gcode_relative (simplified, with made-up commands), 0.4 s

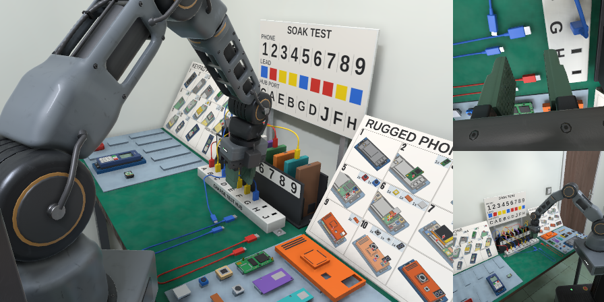R 487 -237 913, 9 10 -99, 53 -85 -4, 32. Base. Camera -269 -231 1307, 92 3 -39, 3 -100 0

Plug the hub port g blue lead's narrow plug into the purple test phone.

G91 G1 X-7.6 Y21.4 Z-1.9 A-5.0 B15.8 C-1.3 S31.9
